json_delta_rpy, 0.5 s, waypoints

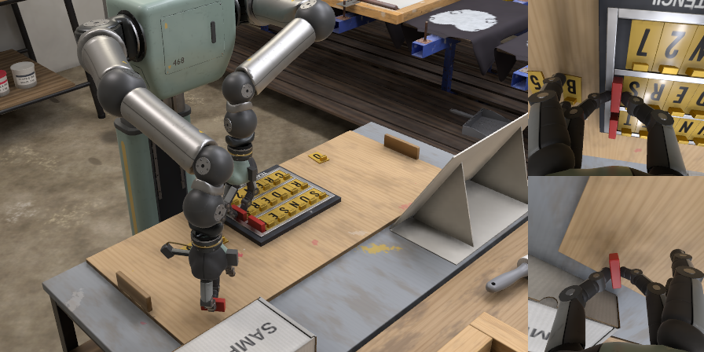R 668 -390 57, -4 4 -100, -63 77 5, 7, tips 0 -14 144, 23 82 143, 0 11 146, -23 86 142. L 446 -133 51, 0 -9 -100, -1 100 -9, 10, tips 0 15 144, 23 -78 145, 0 -13 146, -23 -78 145. Base. Camera 1558 -1018 987, -65 57 -51, 67 74 -3

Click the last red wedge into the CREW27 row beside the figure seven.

{"right": {"position": {"x": -43.0, "y": 38.5, "z": 29.9}, "rotation": {"roll": 0.3, "pitch": 0.4, "yaw": 20.9}, "grip": 0.00, "thumb": {"thumb_x": 0.0, "thumb_y": 20.5, "thumb_z": -9.7}, "index": {"index_x": 0.0, "index_y": -0.4, "index_z": 0.2}, "middle": {"middle_x": 0.0, "middle_y": -30.1, "middle_z": -17.9}, "ring": {"ring_x": 0.0, "ring_y": 3.5, "ring_z": -2.7}}, "left": {"position": {"x": -0.5, "y": 0.7, "z": 8.9}, "grip": 0.19, "thumb": {"thumb_x": 0.0, "thumb_y": 9.0, "thumb_z": 0.0}, "index": {"index_x": 0.0, "index_y": -8.0, "index_z": -4.0}, "middle": {"middle_x": 0.0, "middle_y": -9.4, "middle_z": -0.1}, "ring": {"ring_x": 0.0, "ring_y": -8.0, "ring_z": -4.0}}, "base": {"forward": -0.1, "left": 0.0, "turn_left": 0.0}}
